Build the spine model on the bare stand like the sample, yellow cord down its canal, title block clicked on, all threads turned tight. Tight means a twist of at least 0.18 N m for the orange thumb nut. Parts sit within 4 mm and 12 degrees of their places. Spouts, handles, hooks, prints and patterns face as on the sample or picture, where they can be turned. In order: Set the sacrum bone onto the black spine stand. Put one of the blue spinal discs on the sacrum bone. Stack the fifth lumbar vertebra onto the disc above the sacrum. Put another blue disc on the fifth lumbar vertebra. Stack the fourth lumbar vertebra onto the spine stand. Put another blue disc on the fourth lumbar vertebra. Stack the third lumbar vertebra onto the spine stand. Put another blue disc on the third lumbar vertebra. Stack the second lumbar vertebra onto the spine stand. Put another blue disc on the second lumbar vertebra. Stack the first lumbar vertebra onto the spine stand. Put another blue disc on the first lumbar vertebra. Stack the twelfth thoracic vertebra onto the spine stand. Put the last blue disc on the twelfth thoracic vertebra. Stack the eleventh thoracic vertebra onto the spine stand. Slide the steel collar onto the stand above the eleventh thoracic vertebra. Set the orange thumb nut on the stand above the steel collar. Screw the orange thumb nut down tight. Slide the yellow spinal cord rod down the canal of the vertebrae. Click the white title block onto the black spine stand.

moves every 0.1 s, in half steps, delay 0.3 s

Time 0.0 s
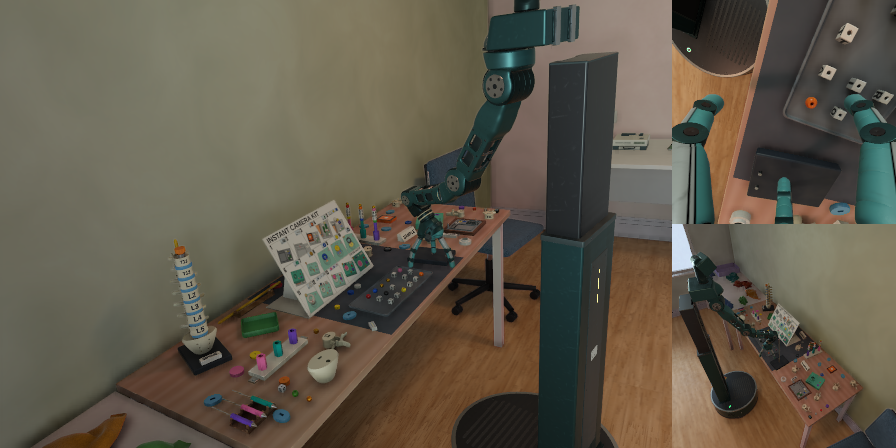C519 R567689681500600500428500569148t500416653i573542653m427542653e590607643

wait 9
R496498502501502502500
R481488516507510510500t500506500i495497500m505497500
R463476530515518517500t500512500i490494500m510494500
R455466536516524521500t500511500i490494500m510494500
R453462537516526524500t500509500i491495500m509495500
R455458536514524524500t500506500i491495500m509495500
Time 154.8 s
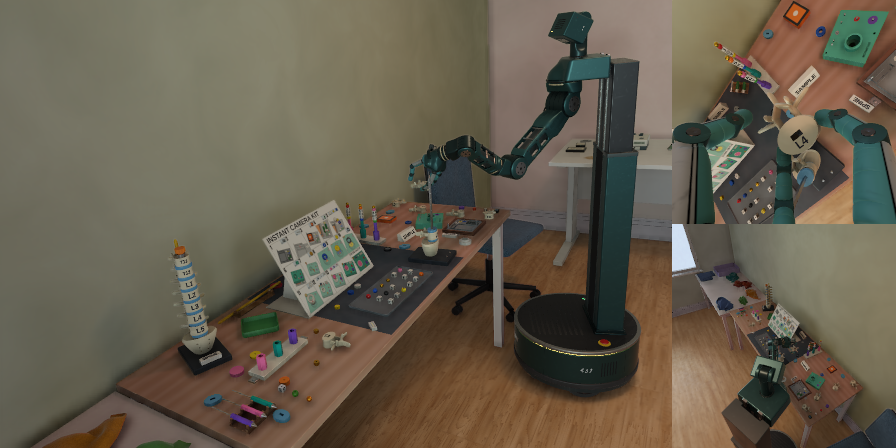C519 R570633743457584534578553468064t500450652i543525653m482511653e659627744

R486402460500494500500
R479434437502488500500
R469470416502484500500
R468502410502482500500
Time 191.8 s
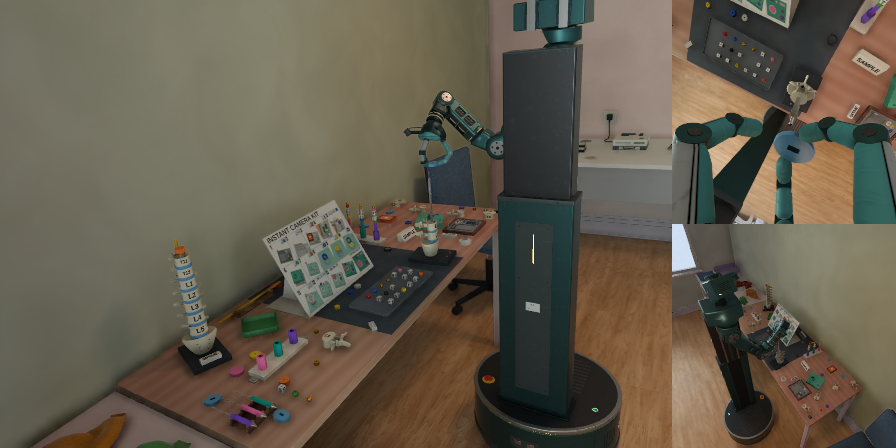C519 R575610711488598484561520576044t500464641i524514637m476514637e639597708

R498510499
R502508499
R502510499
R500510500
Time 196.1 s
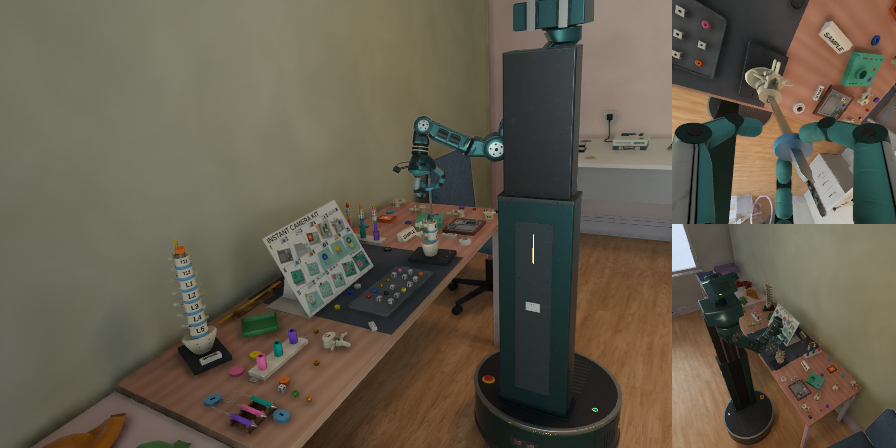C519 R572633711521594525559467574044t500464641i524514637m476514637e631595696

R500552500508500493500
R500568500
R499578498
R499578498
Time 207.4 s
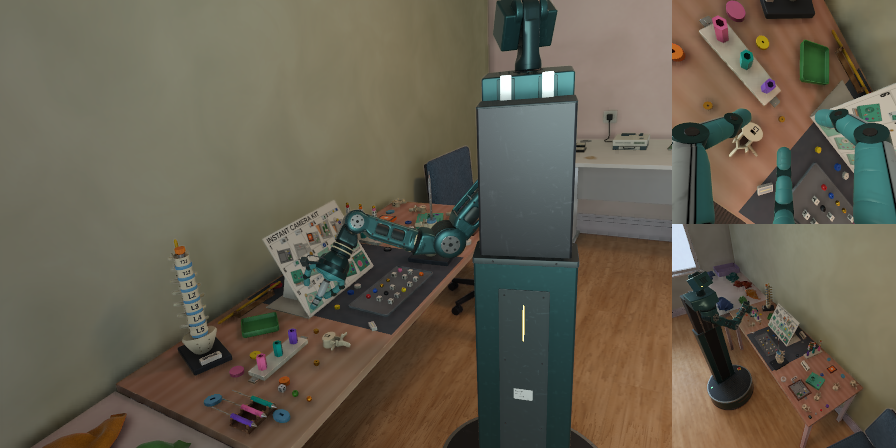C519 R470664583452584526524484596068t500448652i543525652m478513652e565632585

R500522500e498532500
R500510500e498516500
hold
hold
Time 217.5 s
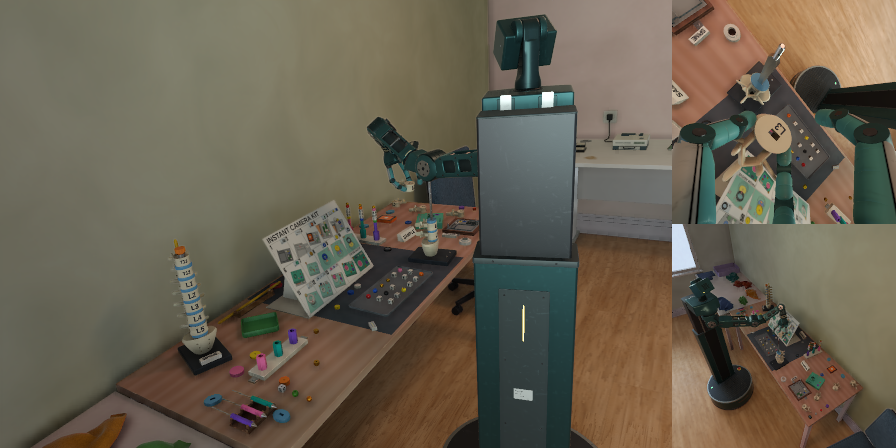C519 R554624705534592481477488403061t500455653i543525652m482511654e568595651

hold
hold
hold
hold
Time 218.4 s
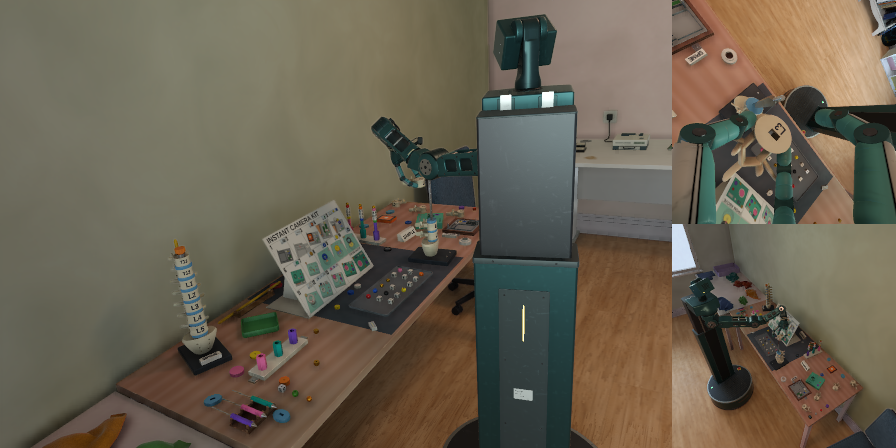C519 R564621707546586478483485403061t500455653i543525652m482511654e570594653

R500440500e498444500
R500448500e498450500
R500454500e498456500
R500464498e500464500
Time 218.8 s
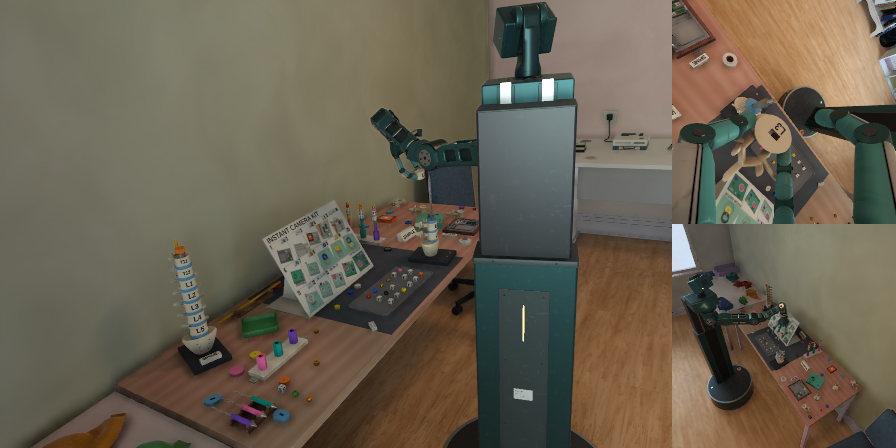C519 R564614707546586478483485403061t500455653i543525652m482511654e570585653

R500460500e500458500
R500456500e500456500
R500458500e500458500
R502458498e500460500
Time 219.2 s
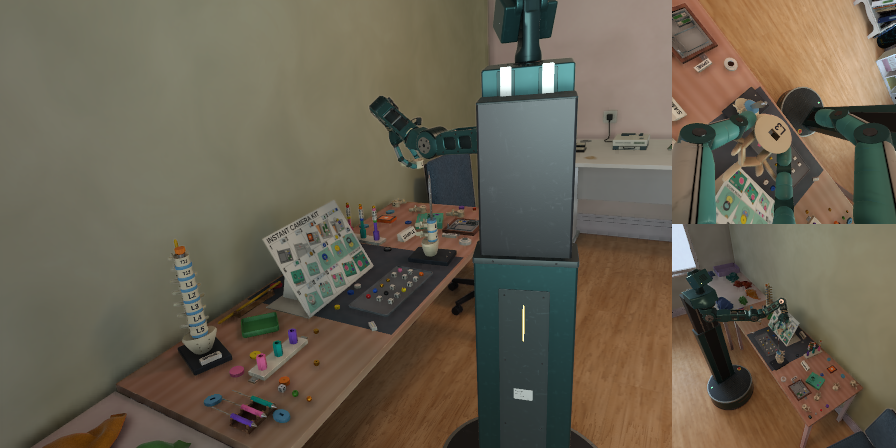C519 R564602707546586478483485403061t500455653i543525652m482511654e570576654

R500456500e500456500
R500458500e500456500
R500458500e500456500
R500458500e500458498
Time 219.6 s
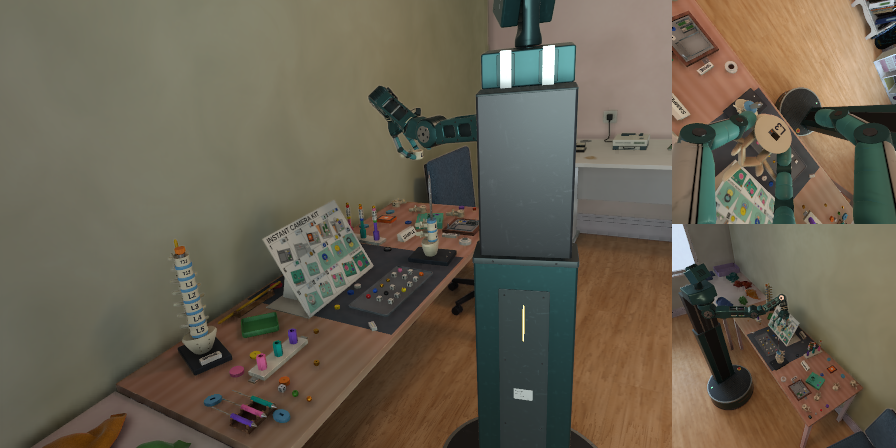C519 R564594707546586478483485403061t500455653i543525652m482511654e570567654

R500466500e500462498
R500478500e500474498
hold
hold
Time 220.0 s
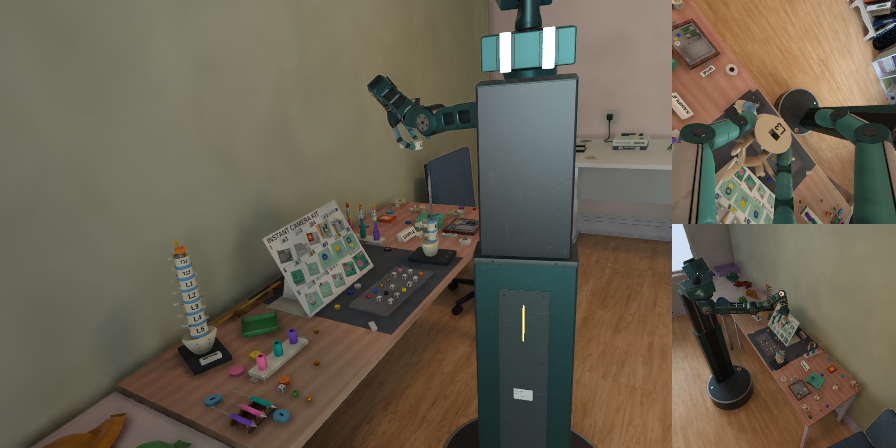C519 R564586707546586478483485403061t500455653i543525652m482511654e570558654

R502498500
hold
hold
R502526500500498498500
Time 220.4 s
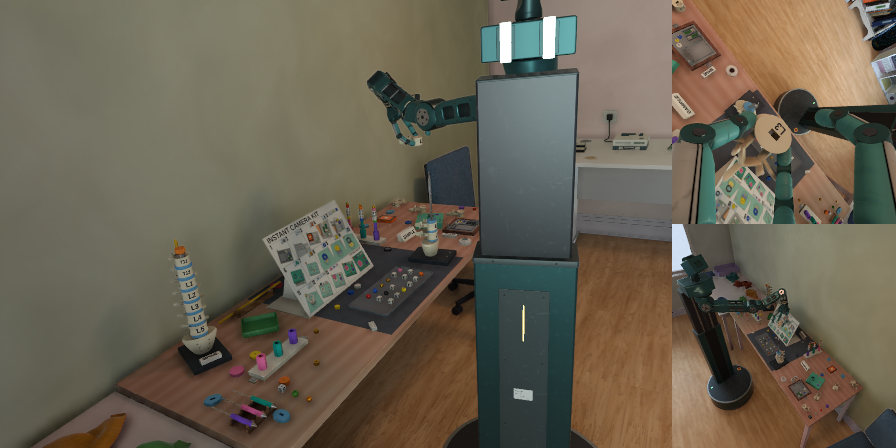C519 R564582707546586478483485403061t500455653i543525652m482511654e570555653

R502554500
R502576498498498498500
R502578500498498498500
R504572500498498498500
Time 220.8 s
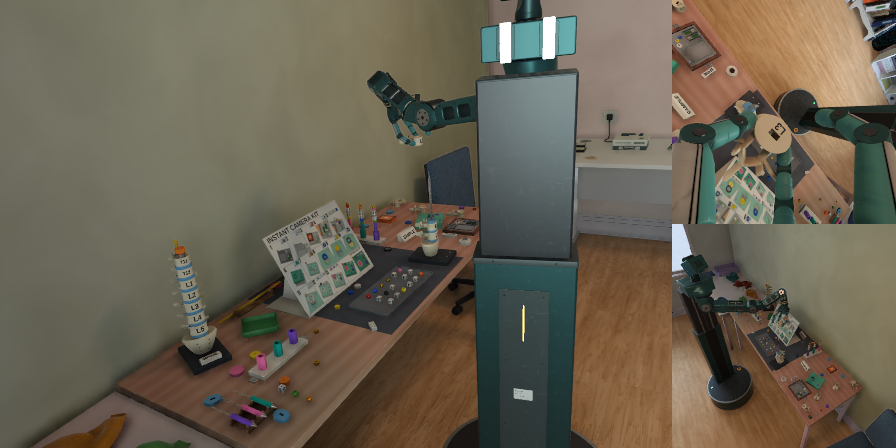C519 R564584707547586479483485403061t500455653i543525652m482511654e571556653

R504558498
R502534498
hold
hold
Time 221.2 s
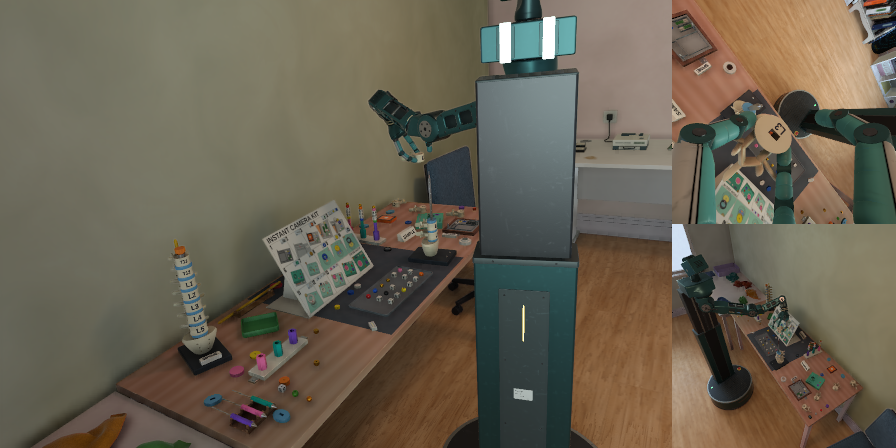C519 R564599707548585478484484403061t500455653i543525652m482511654e572564651

hold
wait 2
R502498498
hold
R502498500
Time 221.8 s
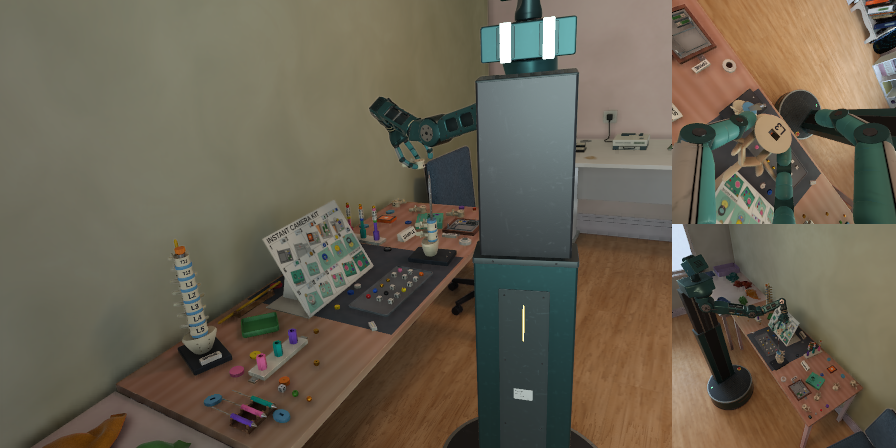C519 R565604707548585478484484403061t500455653i543525652m482511654e572567651

hold
hold
R522502507
R542506513502500502500
R544514515
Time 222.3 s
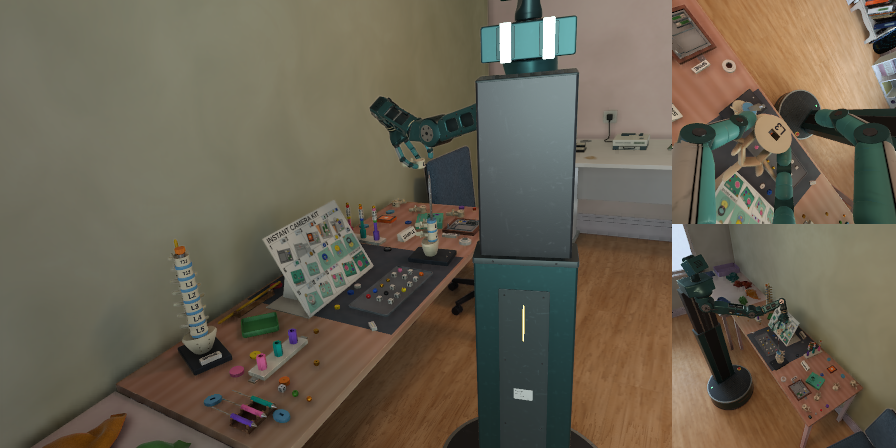C519 R565603707548585478484484403061t500455653i543525652m482511654e573567651

R532516509
R516514506
R504512502
R498508500
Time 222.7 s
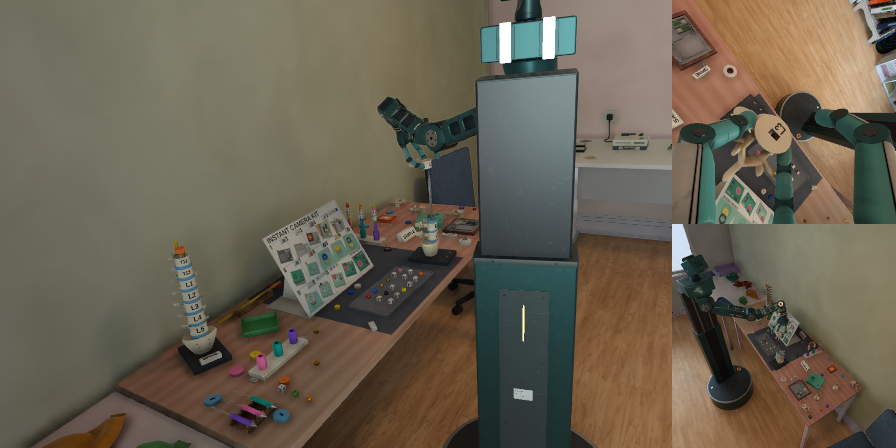C519 R571605709547585479484484402061t500455653i543525652m482511654e576571651

R500510498
R500508498
R502508500
R500506500
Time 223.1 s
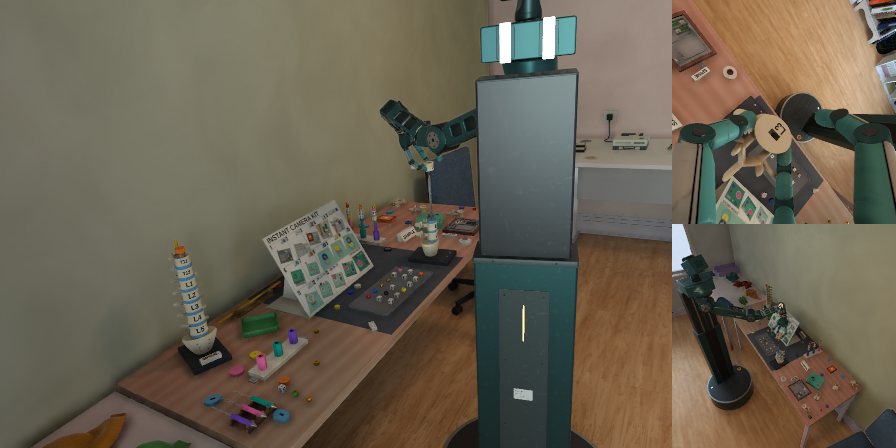C519 R573608710548585479484484402061t500455653i543525652m482511654e578573651

R500506500
hold
R500502500
hold
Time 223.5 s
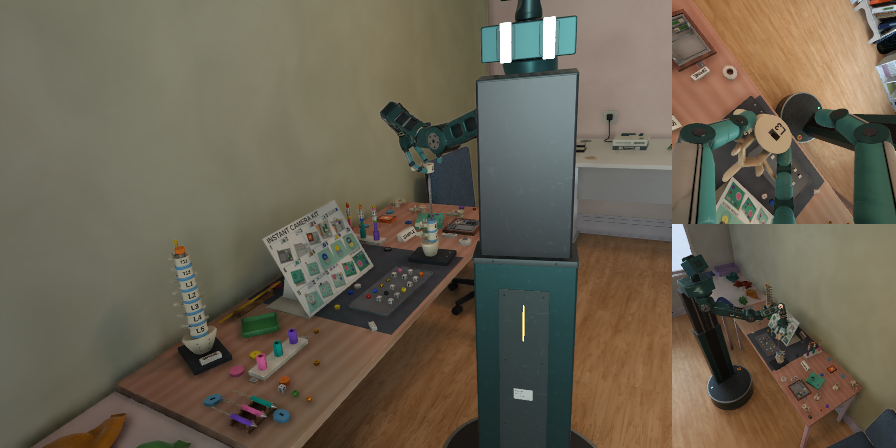C519 R573609710548585479484484402061t500455653i543525652m482511654e578574651

hold
R502510500500500502500
R502522500
R500524500500500502500
R498518500
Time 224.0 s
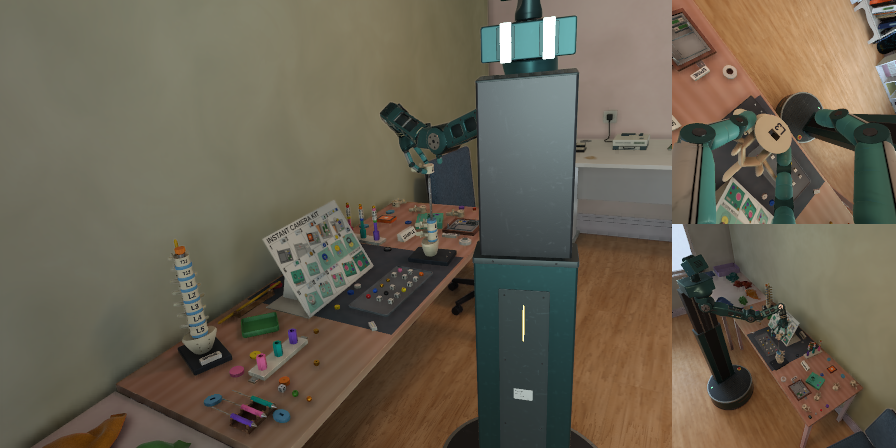C519 R573610710547585479484484402061t500455653i543525652m482511654e578574651

R500510500
R504506498
R502502498
R498502500
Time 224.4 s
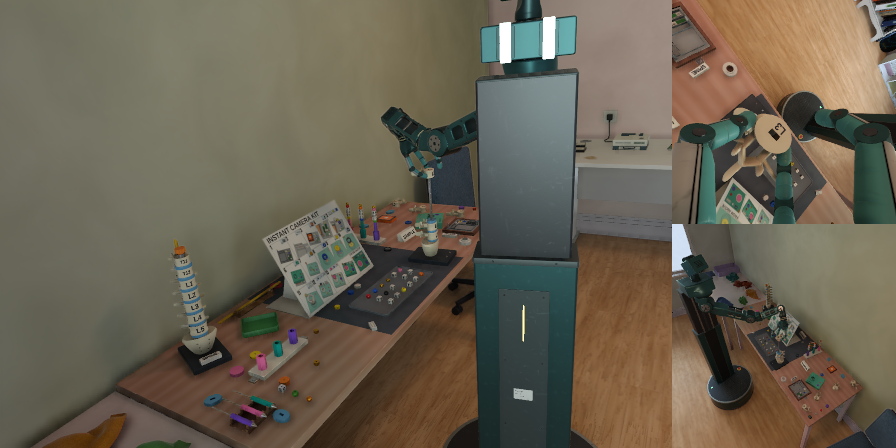C519 R573614710546586479485484402061t500455653i543525652m482511654e579576651

R500504500
R502504498
R502506500
R500506500
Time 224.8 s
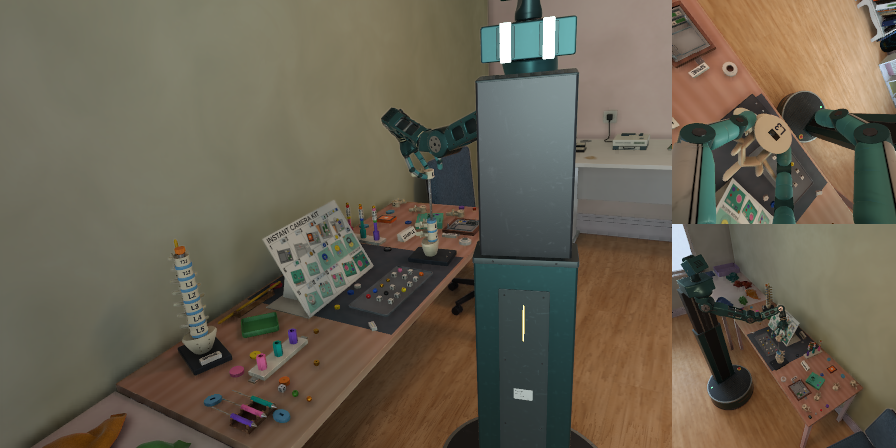C519 R573615710546586479485484402061t500455653i543525652m482511654e579576650

hold
hold
hold
R500514500
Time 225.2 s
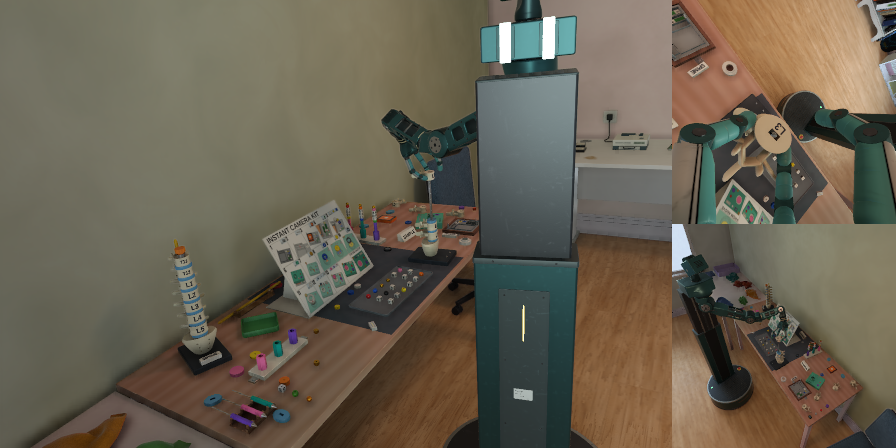C519 R573616710546586479484484402061t500455653i543525652m482511654e579577650

R502530500
R502544500
R502550500
R500552500502500500500
R500546498
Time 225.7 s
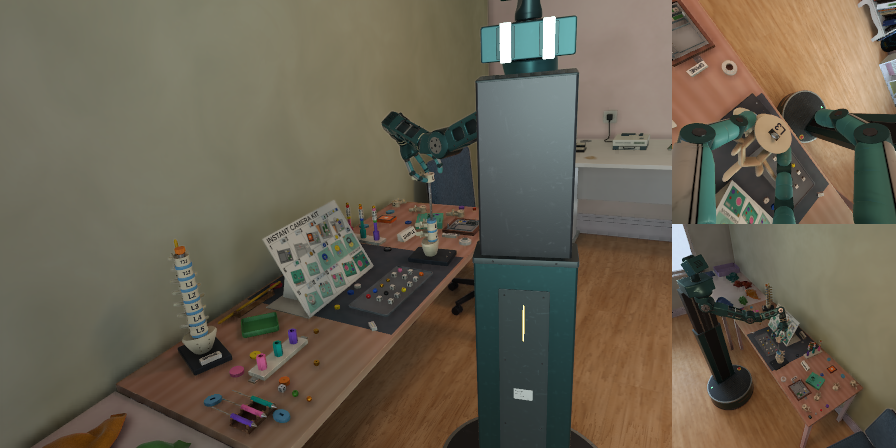C519 R573619709546586479485484402061t500455653i543525652m482511654e579577650

R500528498
hold
hold
hold
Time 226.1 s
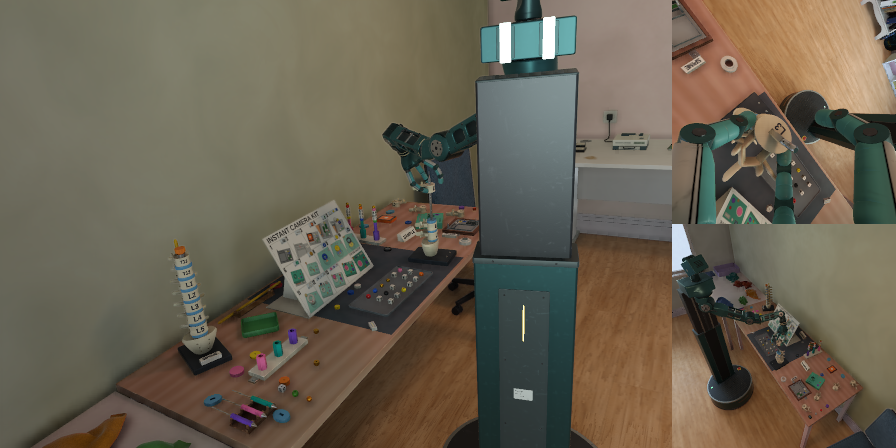C519 R573629710547586479484485402061t500455653i543525652m482511654e580579649

R502502500
R502514500e500512502
R502530500e500526502
R500546500e500536502
R500546500e500538502
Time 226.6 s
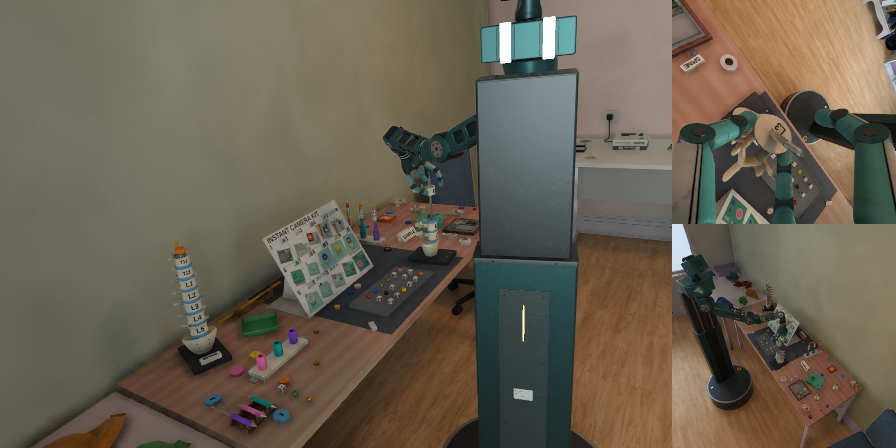C519 R573631709546586479485485402061t500455653i543525652m482511654e580580649

R502542500e500540500
R502538500e500538500
R500536500e500538500
R500538500e500540500
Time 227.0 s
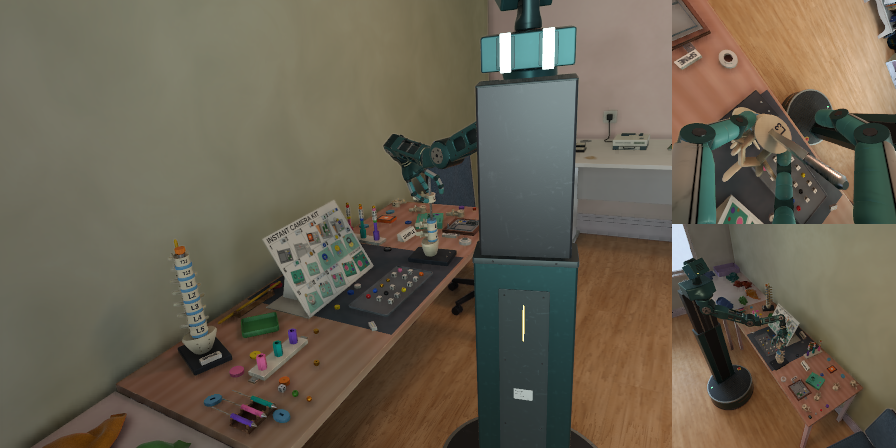C519 R573638709546586479484485402061t500455653i543525652m482511654e580586649

R500540500e500542500
R502540500e500542500
R500538500e500540500
R500530498e500540500
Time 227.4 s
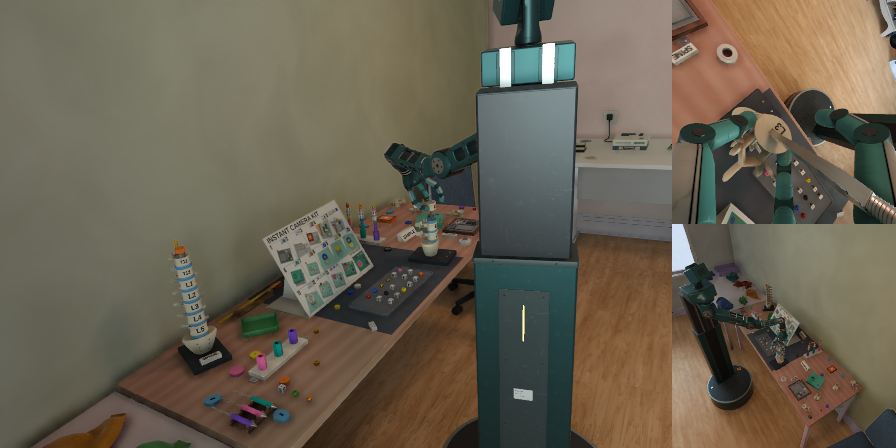C519 R573647710546586479484485402061t500455653i543525652m482511654e580594649

R500516500e500530500
hold
hold
hold
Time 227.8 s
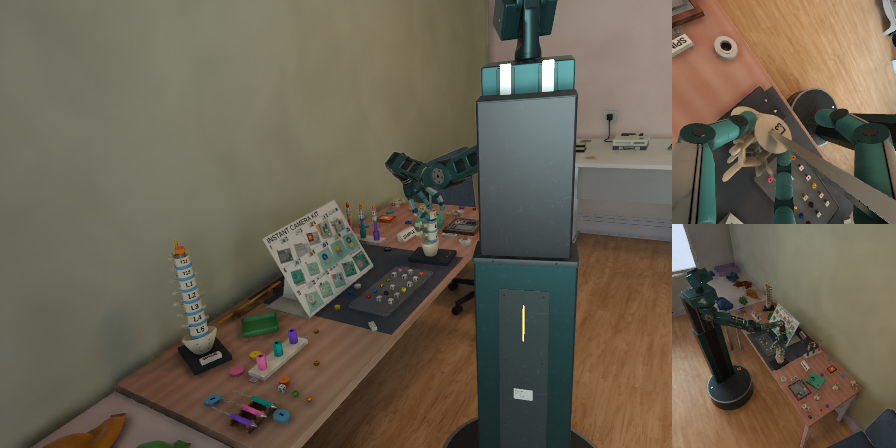C519 R573655710546586479484485402061t500455653i543525652m482511654e580603649

hold
Rt500501499m501499499
R502500498t500501500m501500500
R502498498t500501500m501500500
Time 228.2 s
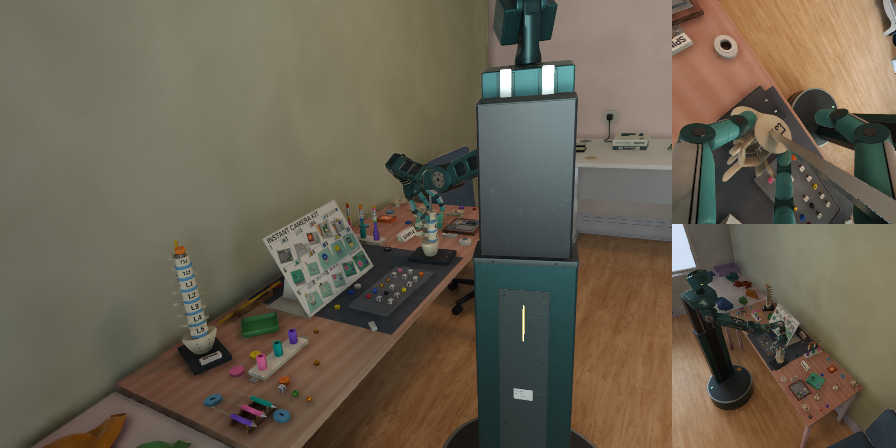C519 R573655710546586479485485402061t500455653i543525652m482511654e580604649

R500498500t500500501i501501500m501500500
R500498500t500499500i502501500m499500500
R500496500t500498500i503502500m499501500
R500494500t500495499i505503500m490505501
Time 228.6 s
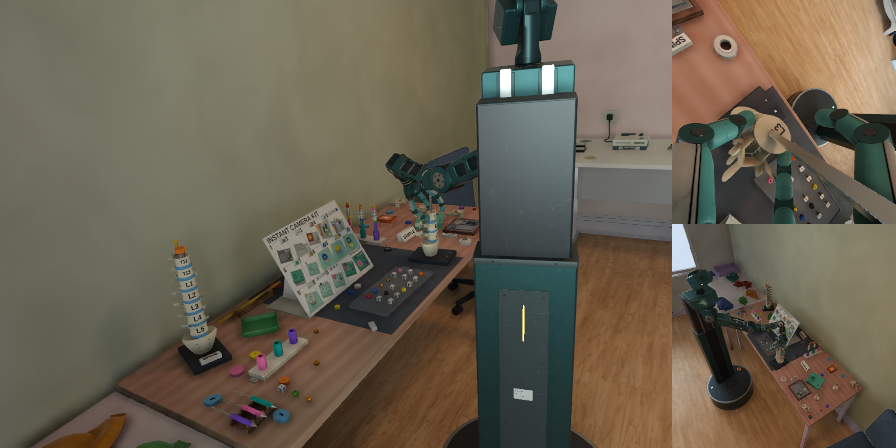C519 R573655709546586479485485402064t500453653i543525652m480512654e580605649

R500490500t500493499i506503500m481511500
R500484500i503502500m479512499
R500476500i500500499m484509498
R500468500i498499500m490506498
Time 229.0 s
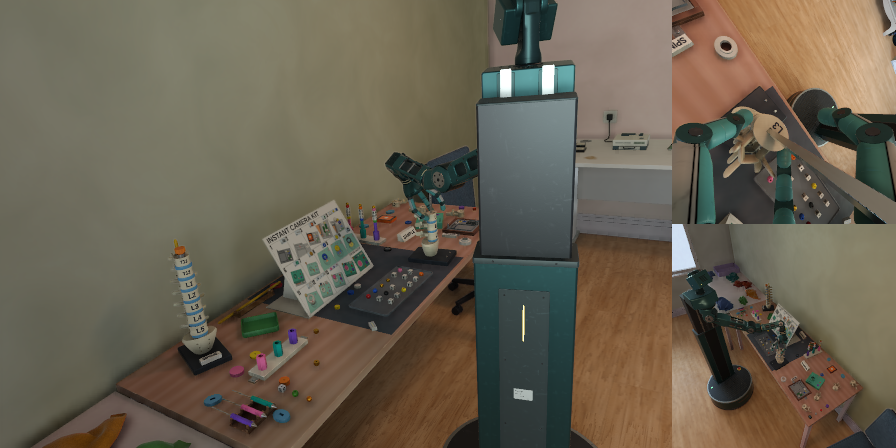C519 R573654710546586479485485402073t500449653i547527653m475515655e580604649

R500466500
R502478500m496502499
hold
hold
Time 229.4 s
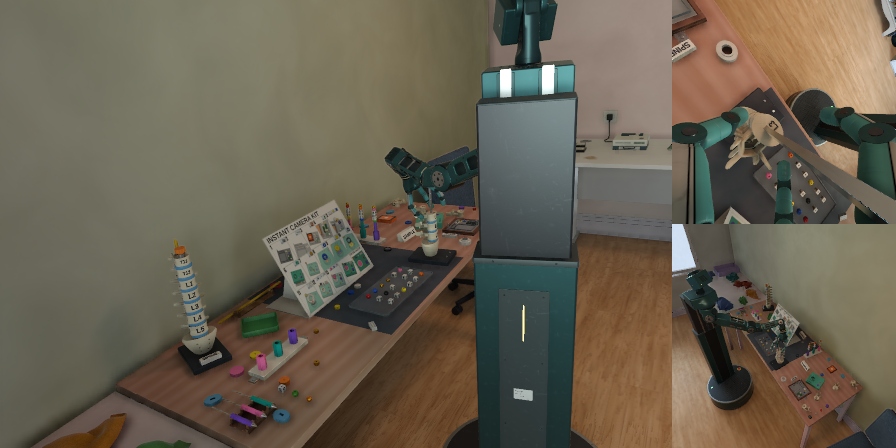C519 R573649710546586480484485402091t500445652i548528652m456526653e580604649

R500500498
hold
hold
R486468500498500500500t500503500i498499500m502499500
R470432503t500509500i493496500m507496500
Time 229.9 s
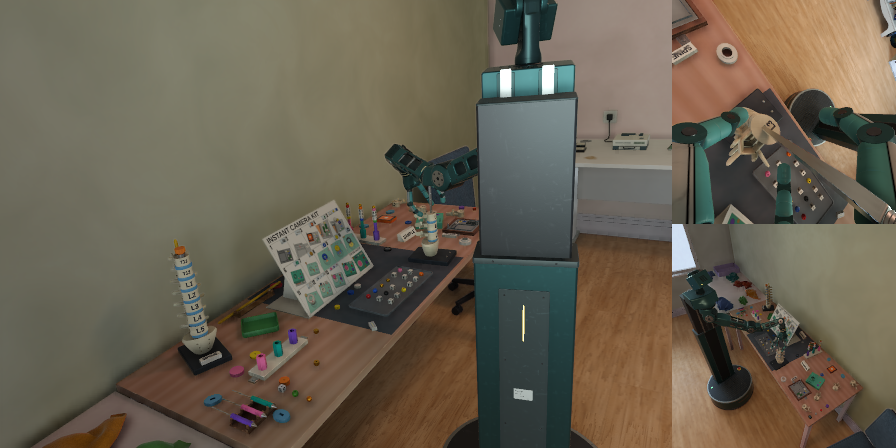C519 R573647709546586479484485402093t500445652i547527652m453527653e579604649

R454408503496498500500t500512497i490494497m510494497
R450402502t500512494i490494494m510494494
R462396507498500502500t500511490i490494490m510494490
R484394514502506504500t500511487i490494487m510494487
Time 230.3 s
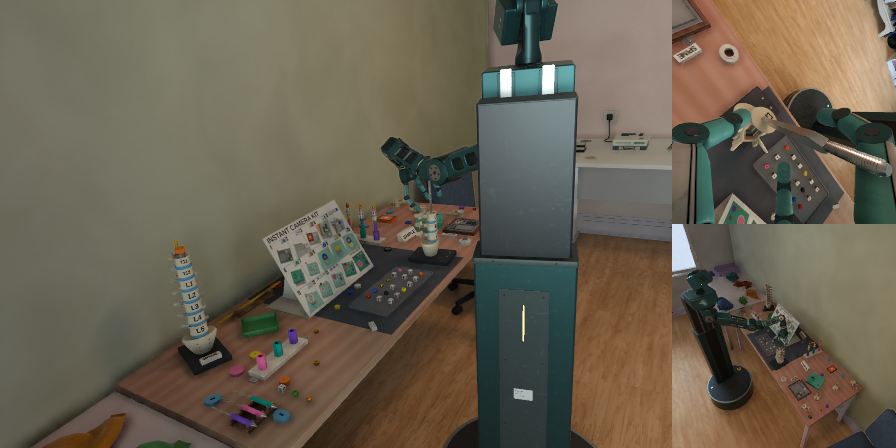C519 R569638710546586479485484402083t500451652i543525652m457525652e577599651

R521400523508512506500t500512494i491495497m509495497
R551406530512518508500t500498502i500500499m500500499
R569412532514520510500t500497500i499500496m501500496
R573414530514522508500i500500495
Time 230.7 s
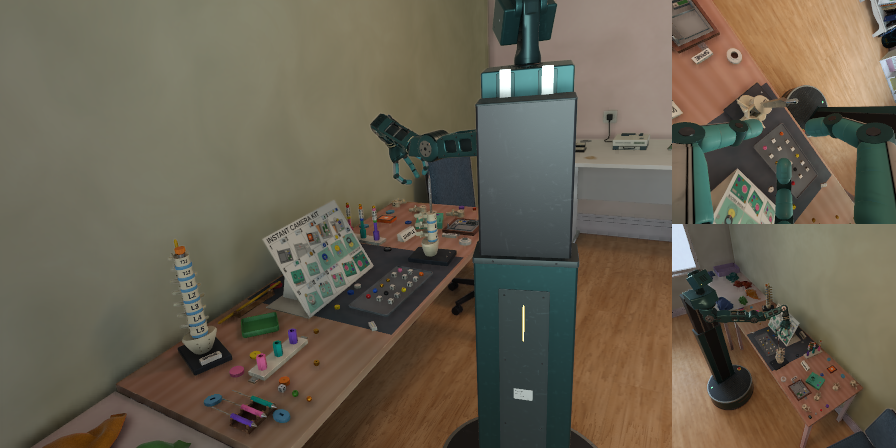C519 R563617712545587478483484403051t500466640i529517640m471517640e572580654

R577418522514522508500t500502494
R580422514514522508500t500506498i494497497m506497497
R586454507514524510500t500513494i485492491m514492492
R588492505514526510500t500501500i499499499m501499500
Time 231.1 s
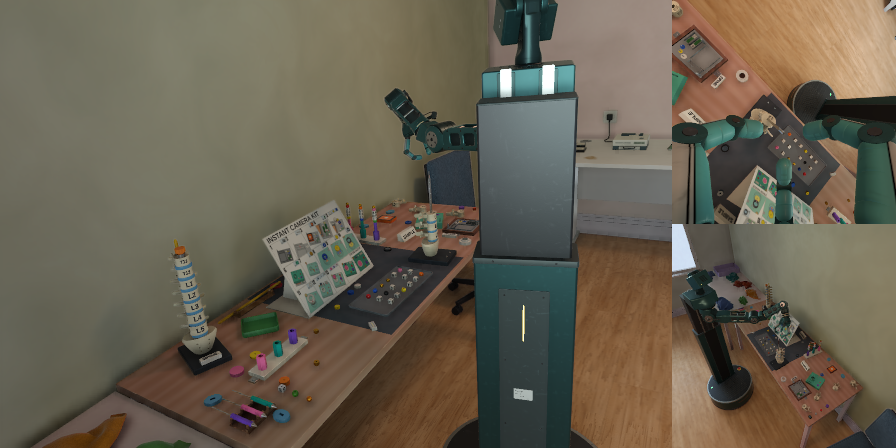C519 R577599718536591481470492405049t500466639i528516637m473516637e578574660

R580542500510526508500t500496500i506503503m494503503
R566578496508522508500
R558598488506520506500i505503502
R557598482506518506500
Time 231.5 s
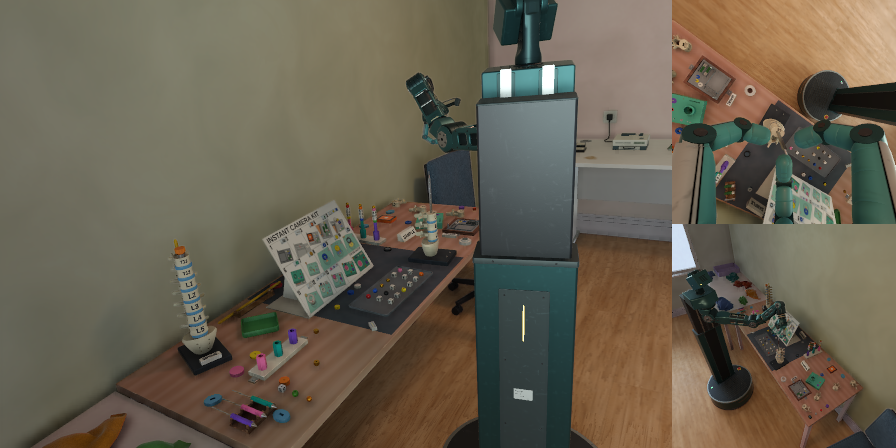C519 R594592720526595486454499411033t500473636i520512633m479512633e588576664

R559594474506518506500
R559592468506520506500
R559588460506520506500
R559586456506520506500
